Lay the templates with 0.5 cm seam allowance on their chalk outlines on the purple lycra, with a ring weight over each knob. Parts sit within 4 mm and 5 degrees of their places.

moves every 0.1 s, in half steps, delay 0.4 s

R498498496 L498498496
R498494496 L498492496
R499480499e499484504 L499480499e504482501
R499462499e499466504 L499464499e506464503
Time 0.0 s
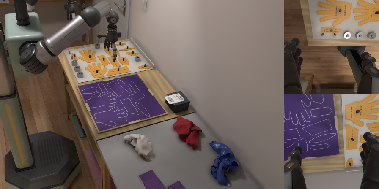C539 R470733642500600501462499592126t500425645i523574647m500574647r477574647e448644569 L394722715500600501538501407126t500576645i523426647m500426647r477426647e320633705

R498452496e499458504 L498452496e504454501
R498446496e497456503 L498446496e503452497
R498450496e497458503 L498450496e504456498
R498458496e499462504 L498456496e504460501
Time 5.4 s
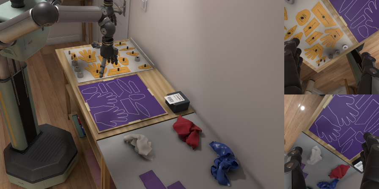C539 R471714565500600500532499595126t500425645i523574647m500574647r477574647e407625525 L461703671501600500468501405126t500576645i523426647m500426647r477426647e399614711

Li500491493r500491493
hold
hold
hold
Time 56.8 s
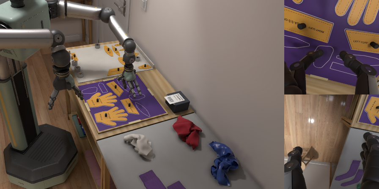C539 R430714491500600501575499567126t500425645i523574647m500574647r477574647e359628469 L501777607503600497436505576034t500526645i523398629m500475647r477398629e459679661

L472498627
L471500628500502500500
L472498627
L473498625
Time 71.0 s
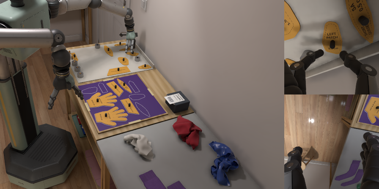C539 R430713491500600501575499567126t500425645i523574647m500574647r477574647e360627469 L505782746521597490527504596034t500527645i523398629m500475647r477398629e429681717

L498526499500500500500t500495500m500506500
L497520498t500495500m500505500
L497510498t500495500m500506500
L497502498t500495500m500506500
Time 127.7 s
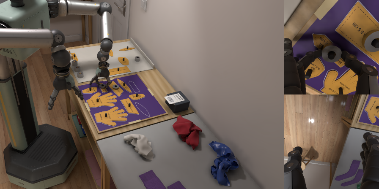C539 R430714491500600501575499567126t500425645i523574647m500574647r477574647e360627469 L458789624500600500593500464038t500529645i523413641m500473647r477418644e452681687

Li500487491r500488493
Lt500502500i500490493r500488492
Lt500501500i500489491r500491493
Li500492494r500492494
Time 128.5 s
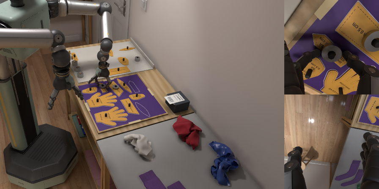C539 R430714491500600501575499567126t500425645i523574647m500574647r477574647e360627469 L458789624500600500593500464048t500534645i523404635m500468647r477406636e452681687

L499482502t500506500m500495500
L501466503t500507500m500494500
L507454513
L516452529500502500500
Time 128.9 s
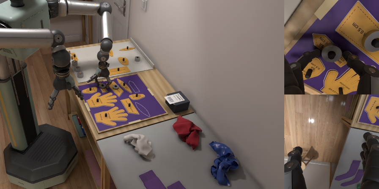C539 R430714491500600501575499567126t500425645i523574647m500574647r477574647e360627469 L458789624500600500593500464049t500534645i523398630m500468647r477400632e452681687

L533460560501504498500
L549472587503506499500
L559486604503508499500
L561496608501510498500e462486555
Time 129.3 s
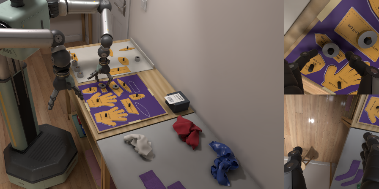C539 R430714491500600501575499567126t500425645i523574647m500574647r477574647e360627469 L460782626500600500593500464060t500540645i523398629m500462647r477400632e451678689

L563498609503512499500
L561498608504512497500
L561500608504512497500
L561498608504512497500
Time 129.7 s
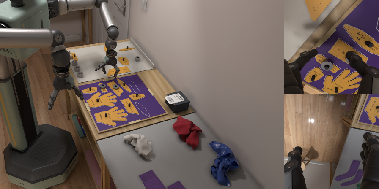C539 R430714491500600501575499567126t500425645i523574647m500574647r477574647e360627469 L471777645501600501591500459061t500541645i523398629m500462647r477400632e444673702

L562498606504512497500
L562498606504512497500e496496503
L560498605503512495500e498494499
L560498605503512495500
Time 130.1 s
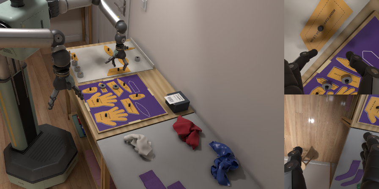C539 R430714491500600501575499566126t500425645i523574647m500574647r477574647e360627469 L485777669501600503587500451061t500541645i523398629m500462647r477400632e437672711

L561498608504512497500
L560500605504510497500
L555502598504508497500
L547508584504506497500
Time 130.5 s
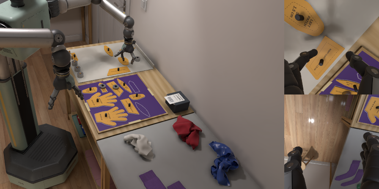C539 R430713491500600501575499567126t500425645i523574647m500574647r477574647e360627469 L499777693504600504582499443061t500541645i523398629m500462647r477400632e435671713

L536514562
L521518537501502498500
L508512518
hold
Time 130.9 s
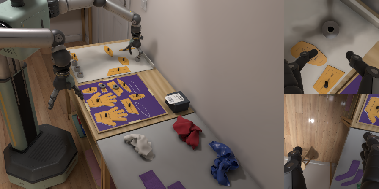C539 R430714491500600501575499567126t500425645i523574647m500574647r477574647e360627469 L512778716505600506578500437061t500541645i523398629m500462647r477400632e440673708

hold
hold
hold
hold
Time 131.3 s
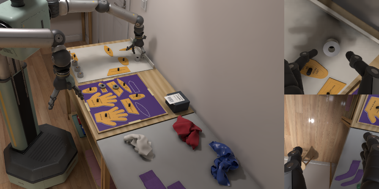C539 R430714491500600501575500567126t500425645i523574647m500574647r477574647e360627469 L516781723505600506577500436061t500541645i523398629m500462647r477400632e445679699

L496496495
hold
hold
hold
L497508498t500496500m500503500r500497497
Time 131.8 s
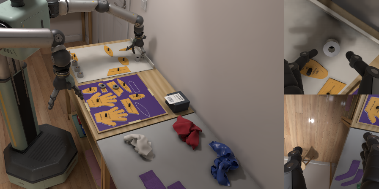C539 R430714491500600501575499567126t500425645i523574647m500574647r477574647e360627469 L516781723506600506577500436061t500541645i523398629m500462647r477400632e445679699

L494520499500498500500t500495500m500505500
L494526499m500505500
L496524500t500495500m500505500
L497516498t500495500m500505500
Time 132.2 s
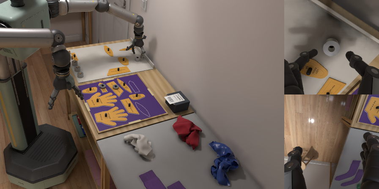C539 R430714491500600501575500567126t500425645i523574647m500574647r477574647e360627469 L516781723506600506577500436061t500541645i523398629m500462647r477400632e445679700

L497508498m500505500
Lt500495500m500505500
Lt500495500m500505500
Lm500505500
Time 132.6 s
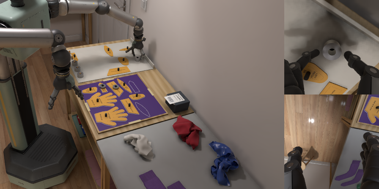C539 R430714491500600501575500567126t500425645i523574647m500574647r477574647e360627469 L516787723505600506578500437052t500536645i523398629m500467647r477401632e446683698

Lt500495500m500505500
Lt500499500m500502500
Lt500495499i500502502m500509498r500498498
Lt500490498i500506505m500516495r500501501
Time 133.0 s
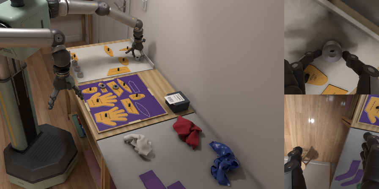C539 R430714491500600501575500567126t500425645i523574647m500574647r477574647e360627469 L516788723505600506578500437041t500531645i523398629m500472647r477401632e446684697

Lt500487496m500520493r500504503
Li500506505r500506504
Lt500486496i500506505m500520493r500506505
L496494500i500506505r500507504
L496480500i500506504r500507504
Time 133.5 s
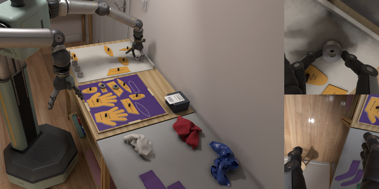C539 R430714491500600501575499567126t500425645i523574647m500574647r477574647e360627469 L516788723505600506578500437036t500529645i523401632m500475647r477402634e446684697

L496464495i500504503r500507504
L489452482i500503502r500507504
L479450463i500503502r500507504
L465460432i500501501
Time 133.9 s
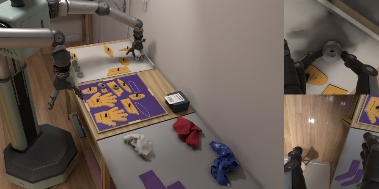C539 R430714491500600501575500567126t500425645i523574647m500574647r477574647e360627469 L516788723505600506578500437035t500528645i523408638m500475646r477411639e446684697

L454472406e472468537
L449484391e482476524
L446494385
L445498386
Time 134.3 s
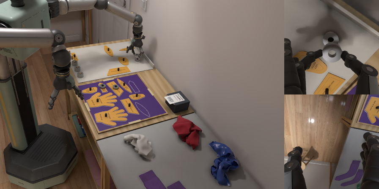C539 R430714491500600501575500567126t500425645i523574647m500574647r477574647e360627469 L513779717506600507578500437035t500528645i523412641m500475646r477419644e442676704

L446498387
L445498386
L446498387
L446498387
